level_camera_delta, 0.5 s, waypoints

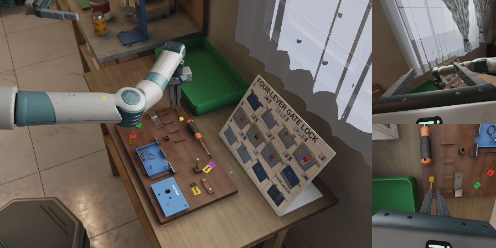R -50 1050 1123, -2 100 0, -96 -1 -26, 13. L -357 613 1146, 99 7 -14, -15 12 -98, 128. Base. Camera 1125, 0 72 69, 100 0 0

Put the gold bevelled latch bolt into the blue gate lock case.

R509500515501493498500 L499499499500500500500 B500500500
